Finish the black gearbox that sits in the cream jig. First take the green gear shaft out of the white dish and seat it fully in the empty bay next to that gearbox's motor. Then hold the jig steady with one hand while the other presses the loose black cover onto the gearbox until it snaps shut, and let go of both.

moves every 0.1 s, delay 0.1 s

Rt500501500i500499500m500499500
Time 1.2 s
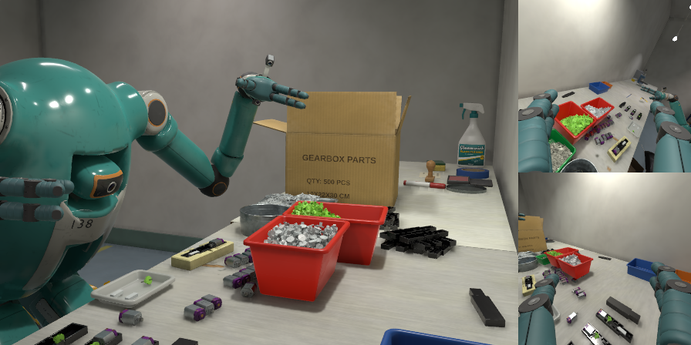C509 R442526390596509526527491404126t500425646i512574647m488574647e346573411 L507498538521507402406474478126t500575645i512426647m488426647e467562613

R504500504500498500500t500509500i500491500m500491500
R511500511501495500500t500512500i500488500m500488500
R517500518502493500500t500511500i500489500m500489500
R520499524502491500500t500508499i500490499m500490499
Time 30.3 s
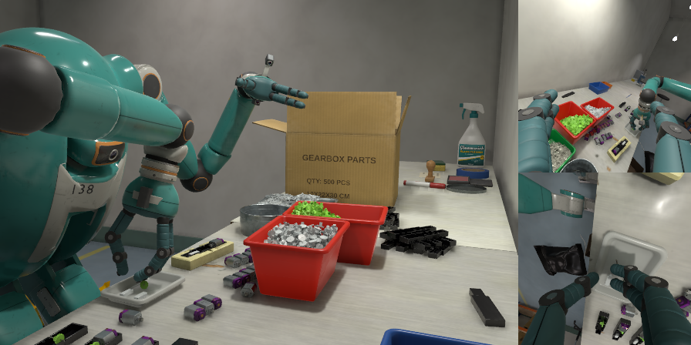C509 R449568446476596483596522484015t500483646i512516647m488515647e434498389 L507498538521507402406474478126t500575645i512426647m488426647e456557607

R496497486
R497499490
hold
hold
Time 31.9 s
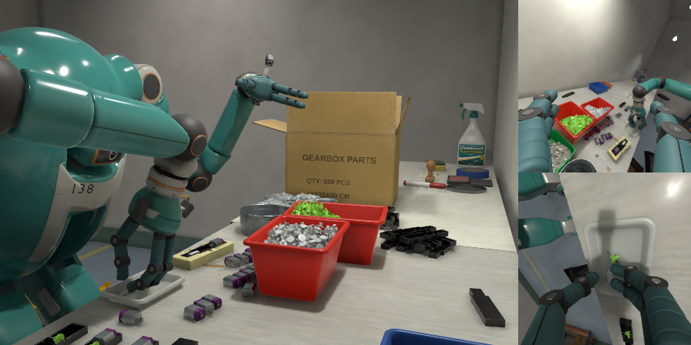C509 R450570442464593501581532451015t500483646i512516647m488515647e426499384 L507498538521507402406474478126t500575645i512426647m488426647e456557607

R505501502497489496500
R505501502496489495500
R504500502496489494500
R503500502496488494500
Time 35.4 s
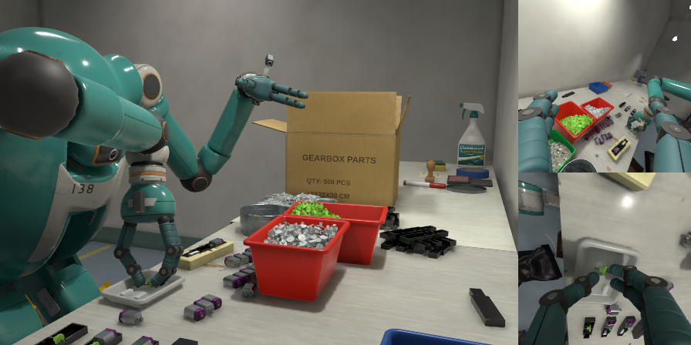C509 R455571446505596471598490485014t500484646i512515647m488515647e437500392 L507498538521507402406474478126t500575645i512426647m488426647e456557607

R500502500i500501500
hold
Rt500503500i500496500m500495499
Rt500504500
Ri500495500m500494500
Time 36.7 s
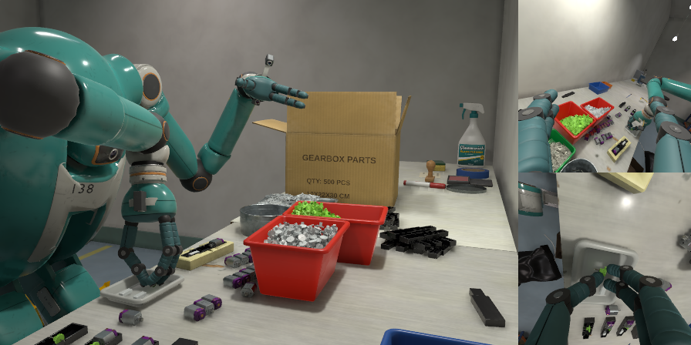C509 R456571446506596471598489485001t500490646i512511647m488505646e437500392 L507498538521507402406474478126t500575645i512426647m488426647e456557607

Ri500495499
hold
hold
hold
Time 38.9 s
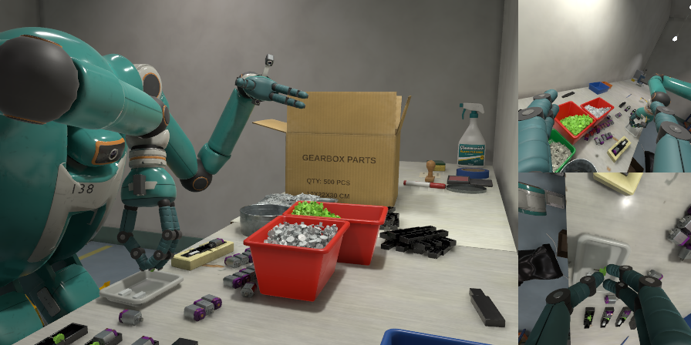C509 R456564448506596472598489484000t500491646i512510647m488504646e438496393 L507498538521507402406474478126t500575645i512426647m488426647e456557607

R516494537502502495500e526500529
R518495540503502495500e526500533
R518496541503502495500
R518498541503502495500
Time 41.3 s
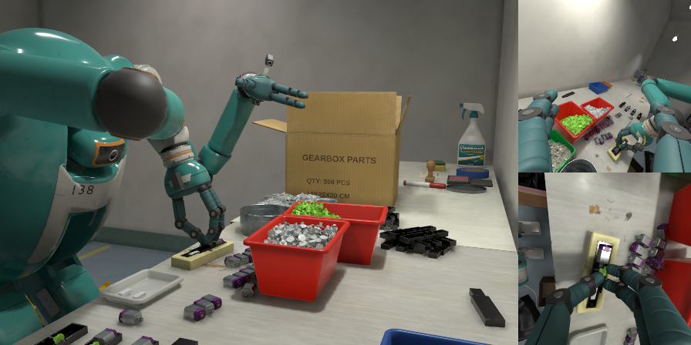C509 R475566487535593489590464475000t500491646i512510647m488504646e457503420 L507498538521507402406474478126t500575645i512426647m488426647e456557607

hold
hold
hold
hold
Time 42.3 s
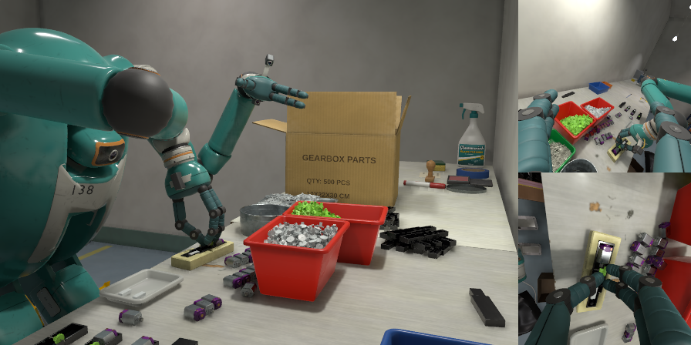C509 R475567487534593484590463476000t500491646i512510647m488504646e459503423 L507498538521507402406474478126t500575645i512426647m488426647e456557607

Rt500499500i500502500m500502500
Rt500497500i500503500m500503500
Rt500496500i500504500m500505500
Ri500502500m500505501
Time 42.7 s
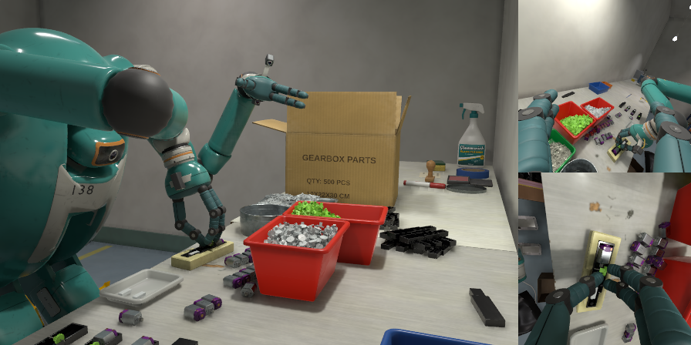C509 R475567487534593484590463476002t500489646i512512648m488506646e459503423 L507498538521507402406474478126t500575645i512426647m488426647e456557607

hold
Rm500503500
R500499500t500495500i500502499m500505500
R500496500i500501499
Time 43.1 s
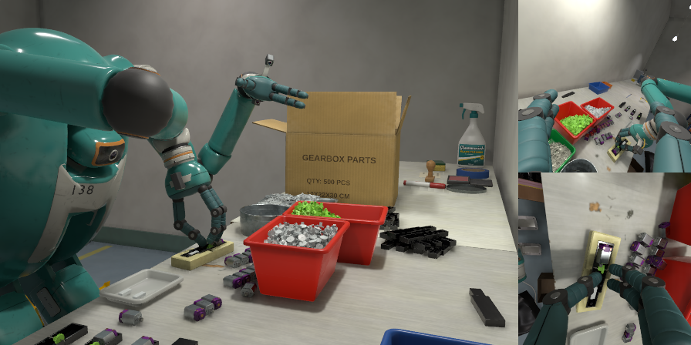C509 R475567487534593484590463476008t500487646i512514648m488511646e459503423 L507498538521507402406474478126t500575645i512426647m488426647e456557607

R500493500t500492499i500504499m500506500
R500491500t500495500
R500490500t500496500i500505500m500506500
R500489500
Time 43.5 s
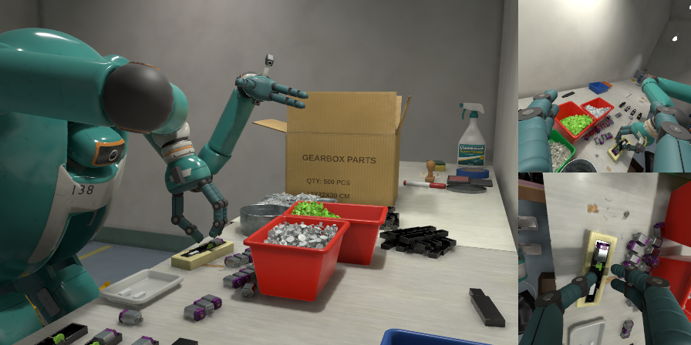C509 R475563487534593484590463476020t500480645i512517646m488517646e459501423 L507498538521507402406474478126t500575645i512426647m488426647e456557607

R500491500t500499500
hold
hold
hold
R499504497503500504500
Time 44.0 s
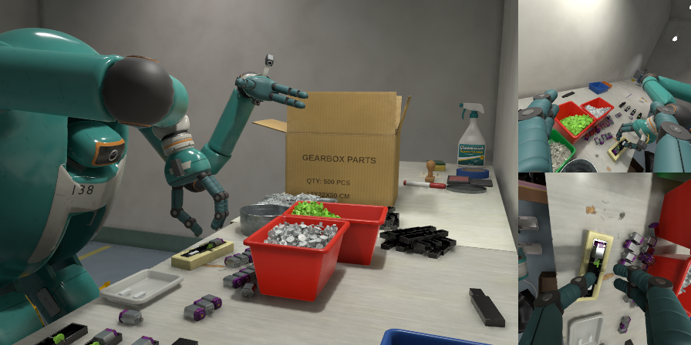C509 R475561487534593484590463476024t500479645i512520647m488520646e459499423 L507498538521507402406474478126t500575645i512426647m488426647e456557607

R497507495506500509500
R497508493507501511500
R497508493507501510500
R497508494506500509500
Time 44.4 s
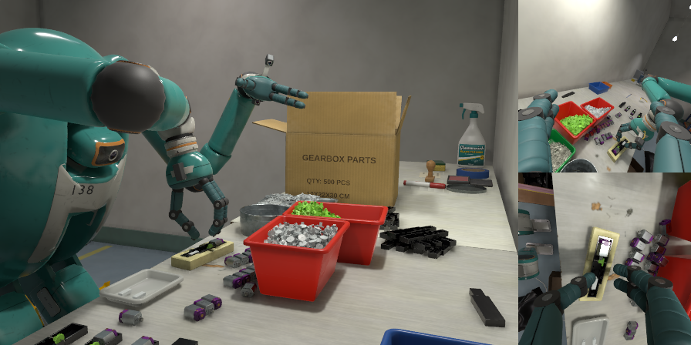C509 R473563485524597490593474474024t500479645i512520647m488520646e456501417 L507498538521507402406474478126t500575645i512426647m488426647e456557607

R497509495505500508500
R498508497503500505500
R498507500
hold
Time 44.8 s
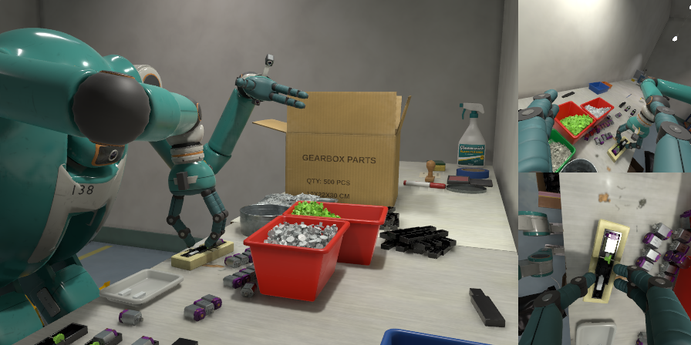C509 R472567483514599498595486472024t500479645i512520647m488520646e453504411 L507498538521507402406474478126t500575645i512426647m488426647e456557607

hold
hold
R501500500500500505500
R501498500500500510500
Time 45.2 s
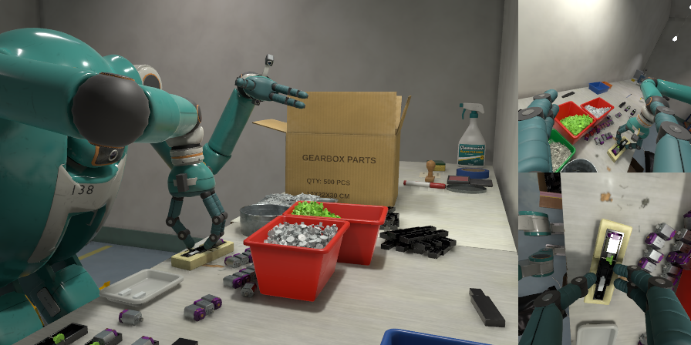C509 R472567484513599498595487472023t500480645i512520647m488520646e453505412 L507498538521507402406474478126t500575645i512426647m488426647e456557607

R501497501500500511500t500499501
R501498502500500510500
R500499502500500506500
hold
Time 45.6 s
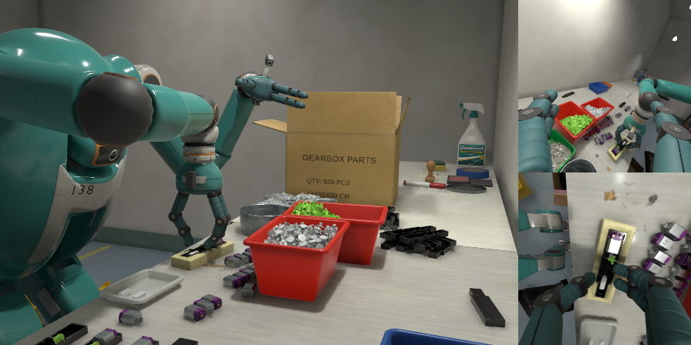C509 R472567484498600498596501472025t500478646i512520647m488520646e454504413 L507498538521507402406474478126t500575645i512426647m488426647e456557607

hold
R500500499500500500500
hold
R499501498
R498501498
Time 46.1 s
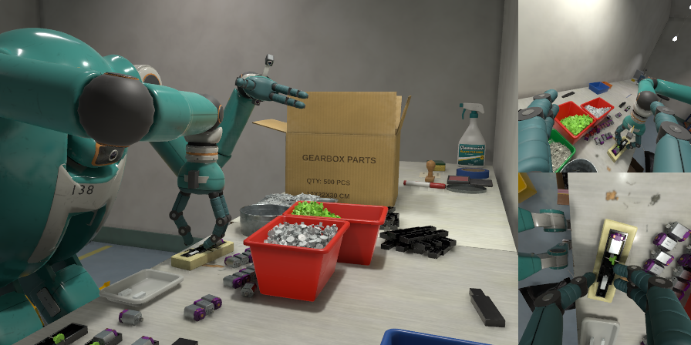C509 R472566484496600498596503472025t500478646i512520647m488520646e454504414 L507498538521507402406474478126t500575645i512426647m488426647e456557607

R498501499
R499501501
R499501502
R499501502
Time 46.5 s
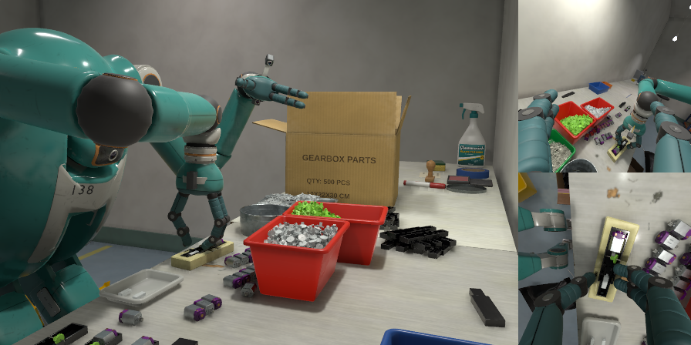C509 R471567484496600498596503472025t500478646i512520647m488520646e454505413 L507498538521507402406474478126t500575645i512426647m488426647e456557607

hold
hold
hold
R500497498
R500495494
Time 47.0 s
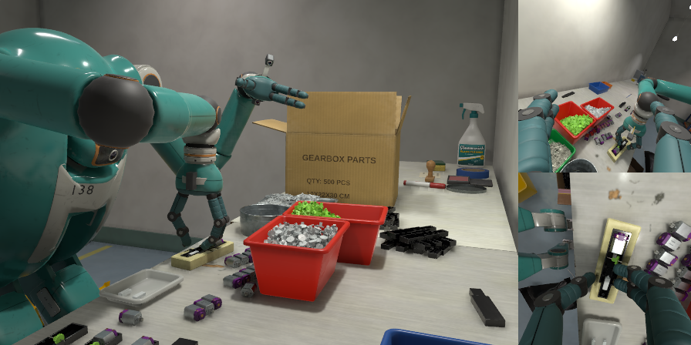C509 R471567484496600498596503472025t500478646i512520647m488520646e454505413 L507498538521507402406474478126t500575645i512426647m488426647e456557607

R500494489
R499495484500500501500
R497495480
R496496478
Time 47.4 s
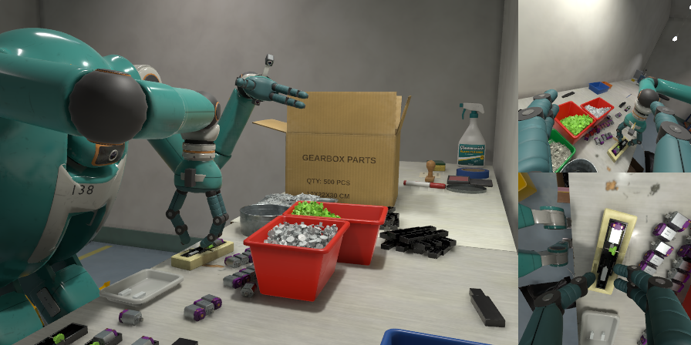C509 R470565480496600498596503472025t500478646i512520647m488520646e452503410 L507498538521507402406474478126t500575645i512426647m488426647e456557607

R496496480
R497497484
R499499491
hold
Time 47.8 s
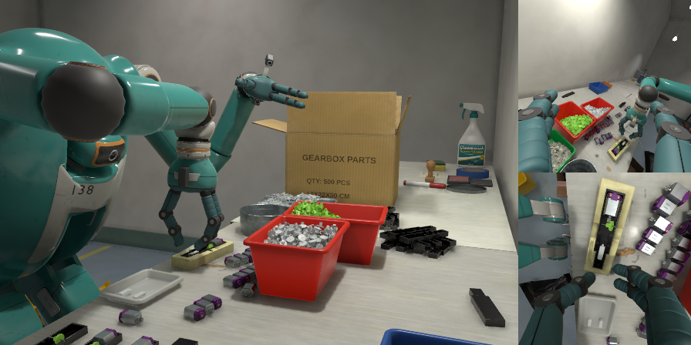C509 R469563472496600498596503472025t500478646i512520647m488520646e447502402 L507498538521507402406474478126t500575645i512426647m488426647e456557607

hold
hold
Rt500493502i500508502m500507503
Rt500475505i500525505m500525505
Rt500459503i500537503m500540503
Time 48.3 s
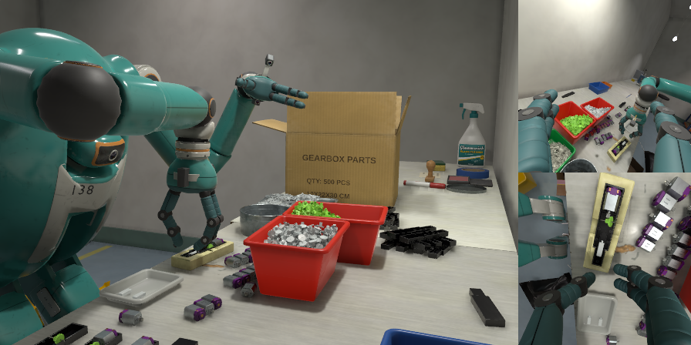C509 R469563470496600498596504472027t500477646i512522647m488522647e446502402 L507498538521507402406474478126t500575645i512426647m488426647e456557607

Rt500455497i500544497m500541498
Ri500532495m500532495
Rt500483495
hold
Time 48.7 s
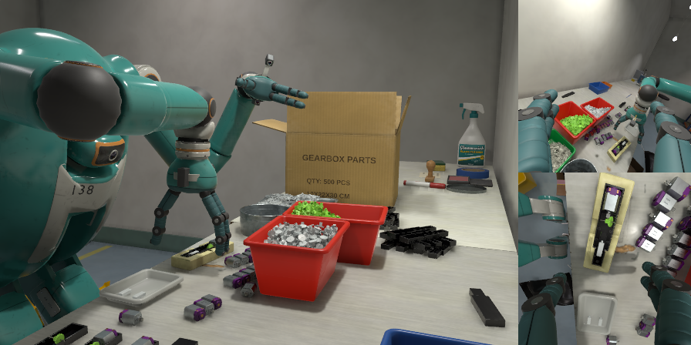C509 R469563470496600498596504472118t500431648i512567649m488566649e446502402 L507498538521507402406474478126t500575645i512426647m488426647e456557607

hold
R501500503500501499500t500504500i500496500m500496500
R502500507500502499500t500513500i500488500m500488500
R503500508500502499500i500488500m500488500
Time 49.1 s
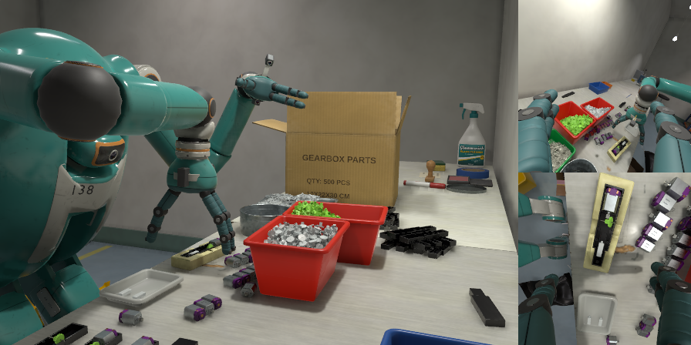C509 R469563471496600498596503472126t500425646i512572647m488573647e447502402 L507498538521507402406474478126t500575645i512426647m488426647e456557607

R504500508500503499500t500510499i500489499m500489499
R504500508501503499500t500507500i500489500m500489500
R503500508501503499500t500506500i500489500m500489500
R503500508500503500500t500506500i500488500m500488500
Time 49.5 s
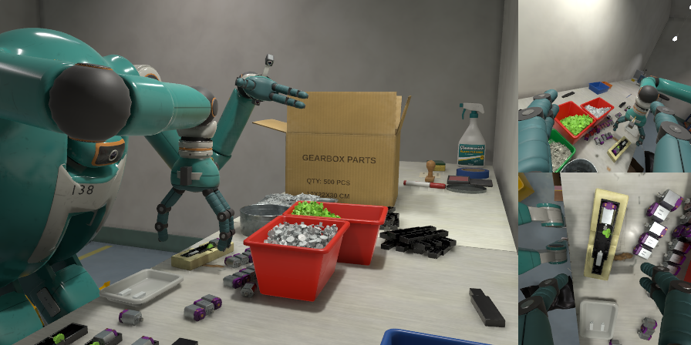C509 R470563474497600498595502468103t500439645i512558647m488559647e449502405 L507498538521507402406474478126t500575645i512426647m488426647e456557607

R503500508500503500500t500506500i500488497m500489498
R503500508500503499500t500508500i500488492m500488493
R504500508500503499500t500508500i500487486m500488487
R503501508500502499500t500509498i500489487m500488486
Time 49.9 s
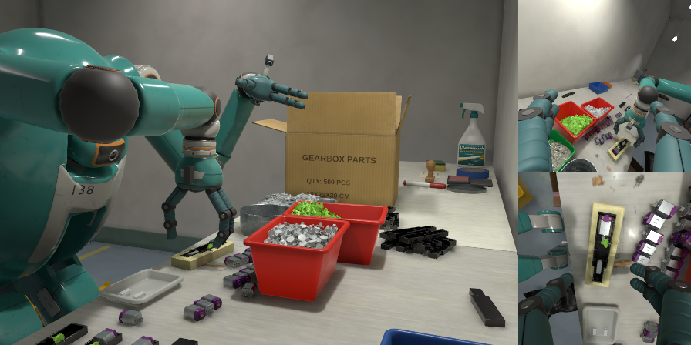C509 R472563478498600499593501463077t500447646i512541644m488542644e451503408 L507498538521507402406474478126t500575645i512426647m488426647e456557607

R503501508500503499500t500509494i500490491m500490490
R503500508501503499500t500509491i500490497m500490496
R503500508501503499500t500511487i500490499m500490499
R503500508t500511489i500489500m500488500
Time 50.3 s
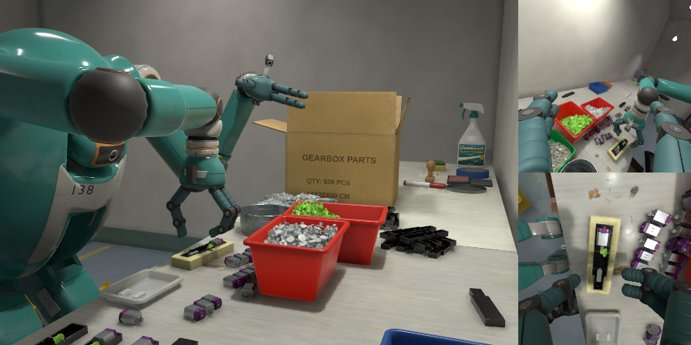C509 R473563482499600499591501460051t500459640i512527631m488528631e452503411 L507498538521507402406474478126t500575645i512426647m488426647e456557607

R503500506500502499500t500509493i500495500m500495500
R502500504t500507497i500495500m500495500
Rt500506500m500497500
R500500500t500505500
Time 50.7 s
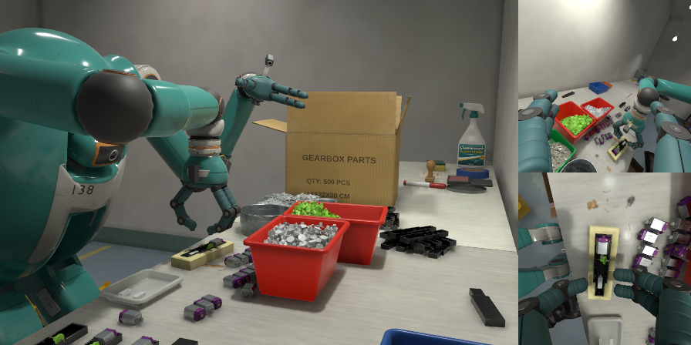C509 R474563484500600500590500457030t500471629i512518631m488519631e454503413 L507498538521507402406474478126t500575645i512426647m488426647e456557607

Rt500507500
Rt500506500
Rt500506500
Rt500501499i500499499m500499499
